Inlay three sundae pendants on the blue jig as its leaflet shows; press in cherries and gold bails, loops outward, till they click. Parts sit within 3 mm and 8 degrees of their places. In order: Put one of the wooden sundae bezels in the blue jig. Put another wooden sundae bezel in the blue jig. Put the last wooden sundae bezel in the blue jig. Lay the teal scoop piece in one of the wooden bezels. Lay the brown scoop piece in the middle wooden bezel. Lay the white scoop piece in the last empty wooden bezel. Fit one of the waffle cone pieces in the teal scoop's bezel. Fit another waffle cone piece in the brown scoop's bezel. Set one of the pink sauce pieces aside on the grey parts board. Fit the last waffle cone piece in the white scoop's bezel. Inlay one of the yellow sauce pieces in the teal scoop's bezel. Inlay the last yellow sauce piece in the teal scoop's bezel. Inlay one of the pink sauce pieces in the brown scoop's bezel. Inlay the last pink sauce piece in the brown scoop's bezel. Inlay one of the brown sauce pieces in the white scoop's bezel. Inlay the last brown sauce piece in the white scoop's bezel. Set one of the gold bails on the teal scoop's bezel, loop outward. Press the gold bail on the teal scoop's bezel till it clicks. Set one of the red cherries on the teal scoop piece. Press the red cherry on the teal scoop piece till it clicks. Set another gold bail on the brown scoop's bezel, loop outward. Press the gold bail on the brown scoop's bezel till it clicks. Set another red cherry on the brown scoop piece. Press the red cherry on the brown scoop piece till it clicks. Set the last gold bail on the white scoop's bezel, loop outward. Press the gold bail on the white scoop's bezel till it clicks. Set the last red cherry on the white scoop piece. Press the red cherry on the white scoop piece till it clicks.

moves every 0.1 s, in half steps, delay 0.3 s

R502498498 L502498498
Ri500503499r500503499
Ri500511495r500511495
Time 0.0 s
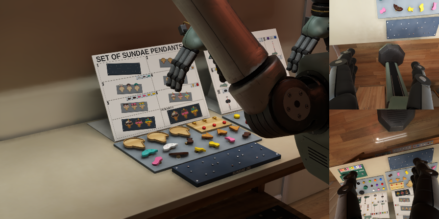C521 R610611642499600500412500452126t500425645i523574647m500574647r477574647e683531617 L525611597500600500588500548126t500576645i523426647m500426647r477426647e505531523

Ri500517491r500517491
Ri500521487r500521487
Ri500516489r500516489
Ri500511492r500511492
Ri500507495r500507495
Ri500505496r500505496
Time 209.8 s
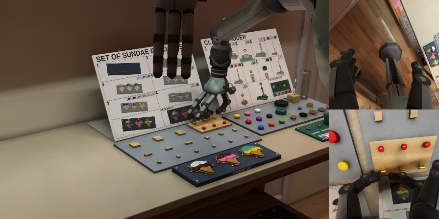C521 R548687725496600496420495441016t500482629i523603629m500516631r477603629e587570675 L506567489500600500504500600126t500576645i523426647m500426647r477426647e559486434

R502500498
hold
hold
Rt500502500m500498500
Rt500505500m500495500
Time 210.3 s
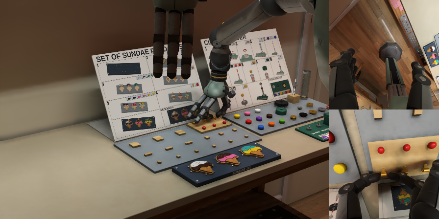C521 R548689725496600497420495441016t500482629i523603629m500516631r477603629e586571675 L506567489500600500504500600126t500576645i523426647m500426647r477426647e559486434

hold
Rt500504500m500495500
Rt500504500m500495500
Rt500500499i500499501m500498499r500499501
Rt500500498i500496504m500497497r500495504
Ri500494505m500497497r500494505
Rt500502499m500496499r500494505
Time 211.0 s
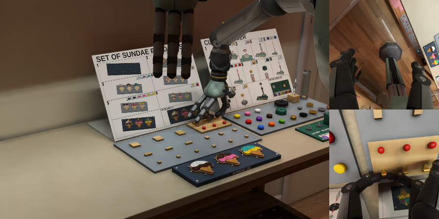C521 R549689725496600497420495441007t500487630i523603629m500512631r477603629e586571675 L506567489500600500504500600126t500576645i523426647m500426647r477426647e559486434

Ri500496503m500497500r500495504
Ri500496503r500495504
Rt500503499i500495503r500495504
R502494498i500496503
R502488498
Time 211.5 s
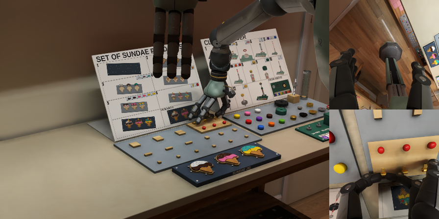C521 R548689725496600497420495441006t500486629i523596635m500510630r477595635e586571675 L506567489500600500504500600126t500576645i523426647m500426647r477426647e559486434

R502480498
R502474498
R502472498
R501476496
R502484498
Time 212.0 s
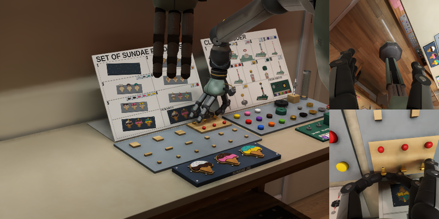C521 R549685725496600497420495441006t500487629i523592637m500511631r477591638e588568676 L506567489500600500504500600126t500576645i523426647m500426647r477426647e559486434

hold
R502498498
hold
R502496498
R502492498
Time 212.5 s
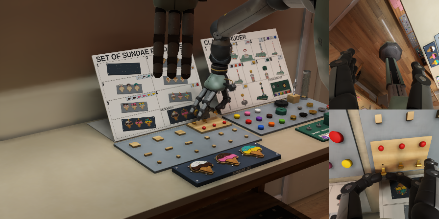C521 R548682725496600497420495441006t500487629i523592638m500511631r477591638e589566676 L506567489500600500504500600126t500576645i523426647m500426647r477426647e559486434

R503490493
R508492478
R515492457t500502499i500499501m500496497
R524494427500498500500
R531496399
R536496380i500501499
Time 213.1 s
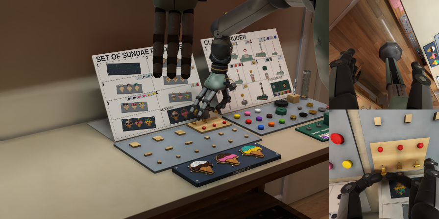C521 R549681722496600497420495441006t500487629i523592638m500511631r477591638e594563677 L506567489500600500504500600126t500576645i523426647m500426647r477426647e559486434

R538496370
R538498368498498500500
R536498370498496500500i500499500
R536498378
R533498387
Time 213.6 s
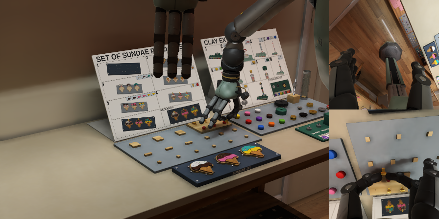C521 R558681693496600498420496440006t500487629i523592638m500510630r477591638e609550678 L506567489500600500504500600126t500576645i523426647m500426647r477426647e559486434

R524504415
R517510446500498500500
R507512472
R504510489
R502506500
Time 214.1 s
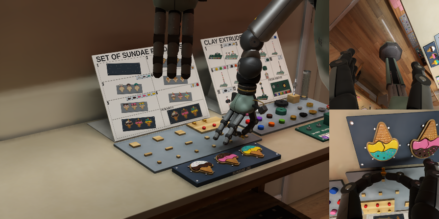C521 R566681667496600498421495439006t500487629i523591638m500510630r477591638e612548678 L506567489500600500504500600126t500576645i523426647m500426647r477426647e559486435

hold
hold
hold
R504500497500502502500
R508502497
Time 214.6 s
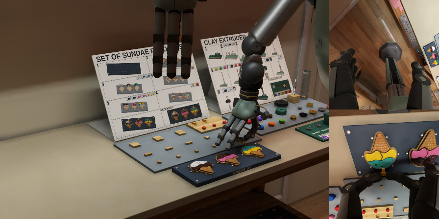C521 R567684663496600497422496438006t500487629i523591638m500510630r477591638e611549678 L506567489500600500504500600126t500576645i523426647m500426647r477426647e559486435

R508500499500502502500
hold
R502500500
R500504498
R500504500
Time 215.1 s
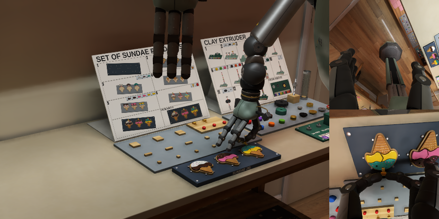C521 R568684663495600498421494439006t500487629i523591638m500510630r477591638e611549678 L506567489500600500504500600126t500576645i523426647m500426647r477426647e559486435

R500502500
R502502500
R502502498
hold
hold
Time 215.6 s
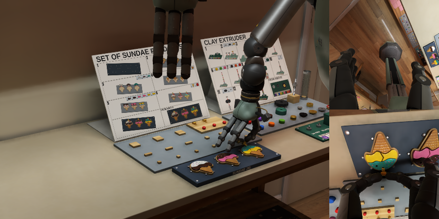C521 R567685664495600498421495439006t500487629i523591638m500510630r477591638e610549678 L506567489500600500504500600126t500576645i523426647m500426647r477426647e559486435

hold
R502500500500498500500t500501499m500497498r500501499
R504500499500494500500t500501500i500501500m500498499
R504500499i500501500m500499500r500501500
Rt500499500i500499500m500501500r500500501
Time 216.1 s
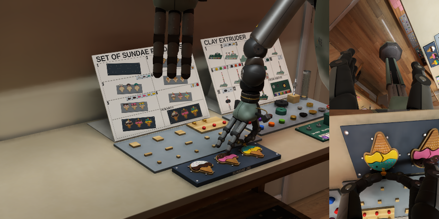C521 R567686664495600498421495439006t500487629i523591638m500510630r477591638e610550678 L506567489500600500504500600126t500576645i523426647m500426647r477426647e559486435

hold
Rt500498500m500502500
Rt500497500i500506496m500504500r500503498
Rt500498500i500507496m500503500r500505496
Ri500507495r500511491
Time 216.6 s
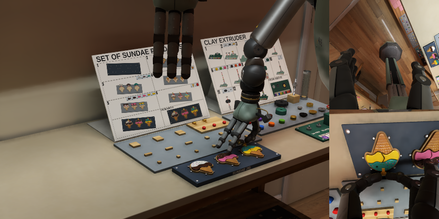C521 R568686664495600497422495437007t500486629i523590638m500511630r477591639e610550678 L506567489500600500504500600126t500576645i523426647m500426647r477426647e559486435

Ri500507495
R500492498
R500484498i500504497r500507494e512498500
R502478498r500504496
R502478498r500504496
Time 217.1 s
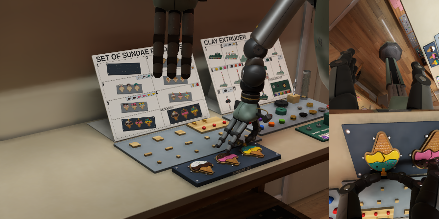C521 R568686664495600497422495437012t500484629i523600631m500514631r477597634e610550678 L506567489500600500504500600126t500576645i523426647m500426647r477426647e559486435

Rr500502498
hold
hold
Rt500504500m500497500
Rt500505500m500495500
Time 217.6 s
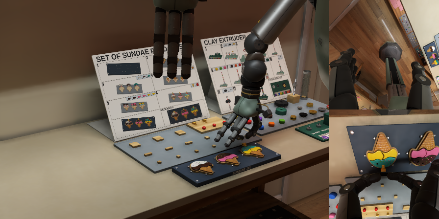C521 R568682664495600497422495437012t500484629i523602629m500514631r477603629e613548678 L506567489500600500504500600126t500576645i523426647m500426647r477426647e559486435

Rt500505500
R502496498t500504500m500495500
Rt500504500m500495500
Rt500504500m500495500
Rt500504500m500496500
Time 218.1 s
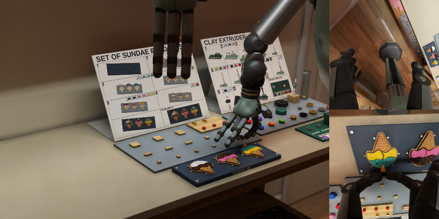C521 R568682664495600497422495437004t500488629i523602629m500510631r477603629e613548678 L506567489500600500504500600126t500576645i523426647m500426647r477426647e559486435

Rt500500499m500498499r500499501
Rt500501499i500499501m500497499r500497503
Ri500498502r500496504
hold
R507504493498500500500r500499501
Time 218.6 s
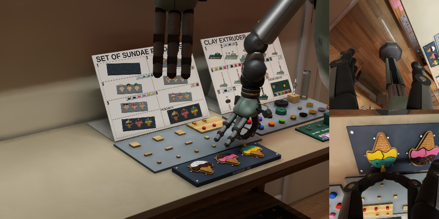C521 R568682664495600497422495437000t500491629i523602630m500506631r477602629e613548678 L506567489500600500504500600126t500576645i523426647m500426647r477426647e559486435

R515514483494500503500i500499501
R519518480495500505500
R512514488
R503508495
R502506500
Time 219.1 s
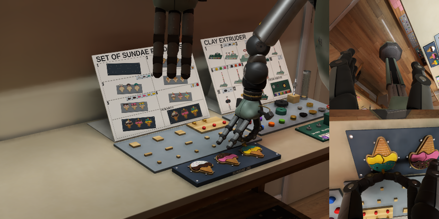C521 R570685661494600494422492437000t500491629i523600632m500505631r477600632e613548678 L506567489500600500504500600126t500576645i523426647m500426647r477426647e559486435

R502506500
R502506498
R502506498
R502508498
R502514498m500498499
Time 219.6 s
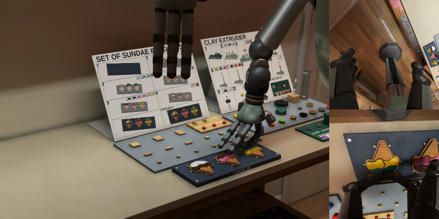C521 R570687661493600494423491437000t500491629i523600632m500505631r477600632e611550678 L506567489500600500504500600126t500576645i523426647m500426647r477426647e559486435

R502522498
R502528498
R502534498
R502536498
hold
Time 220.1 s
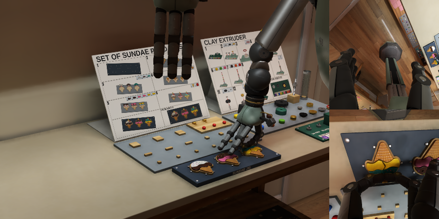C521 R570689661493600495423491437000t500492626i523600632m500506628r477600632e610551678 L506567489500600500504500600126t500576645i523426647m500426647r477426647e559486435

hold
hold
hold
R502518498
R502506498t500500504
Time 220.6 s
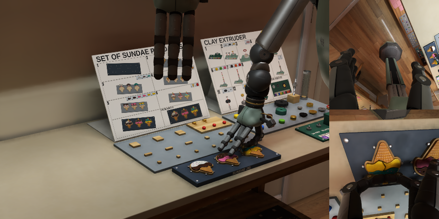C521 R570689661492600496422491437000t500492624i523600632m500507625r477600632e610551678 L506567488500600500504500600126t500576645i523426647m500426647r477426647e559486435

R502492498t500498504m500500504
R502482498t500494503i500502498m500506503r500502498
R502476498t500492502i500503497m500510502r500503497
R502474498t500493501
R502476498i500504497m500505500r500504496
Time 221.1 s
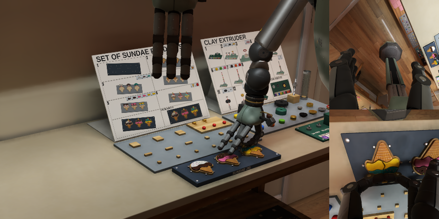C521 R570688661493600494423491437000t500490628i523600632m500507630r477600632e611550678 L505567489500600500504500600126t500576645i523426647m500426647r477426647e559486435

R500480500t500499500m500501500
R492482510500494500500t500498500i500502498m500501500
R480484526502486500500m500501500
R458490552502474498500
R436496578502462498500
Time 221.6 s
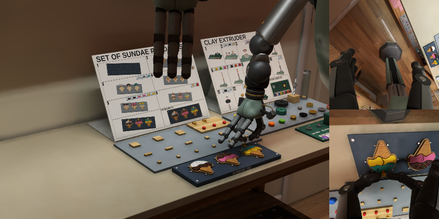C521 R569682662493600494424491436014t500484629i523603629m500515631r477600632e614546678 L506567489500600500504500600126t500576645i523426647m500426647r477426647e559486435

R425498592504454497500
R418498599506450497500
R417500597506450497500
R424500590506452499500
R440504573504462499500
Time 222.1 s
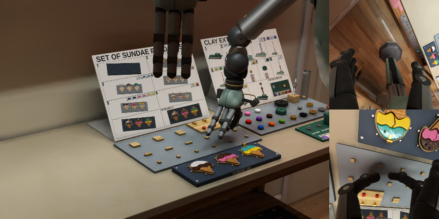C521 R552680683497600495451494413016t500482629i523602629m500516631r477600632e605553679 L506567489500600500504500600126t500576645i523426647m500426647r477426647e559486435

R461510547504474499500
R482512523
R495510507502496502500
R502506500
hold
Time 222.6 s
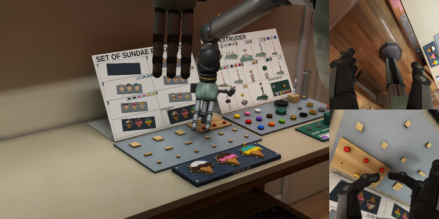C521 R537683699500600497479497402016t500482629i523602629m500516631r477600632e592564677 L505567489500600500504500600126t500576645i523426647m500426647r477426647e559486434

hold
hold
R504512499
R504526501500502500500
R502526500
R502518500502502500500
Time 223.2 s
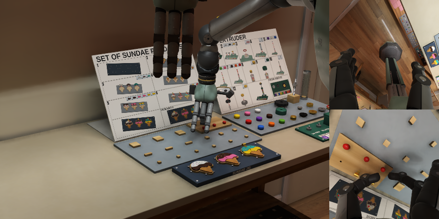C521 R537684700499600497479497402016t500482629i523602629m500516631r477600632e591565677 L506567489500600500504500600126t500576645i523426647m500426647r477426647e559486434

R502510498
R502504498
R502500498500500500500
hold
hold
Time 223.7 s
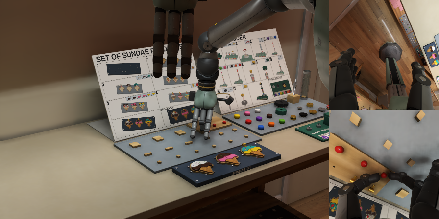C521 R538690700500600498478498402016t500482629i523602629m500516631r477600632e589568676 L506567489500600500504500600126t500576645i523426647m500426647r477426647e559486434

Rt500502501m500498500r500503497
Rt500505501m500495500
Rm500495500
Rt500504500m500495500r500503497
Rt500499500m500498499
R502500498t500499499i500497502r500502498
Ri500496503r500501499
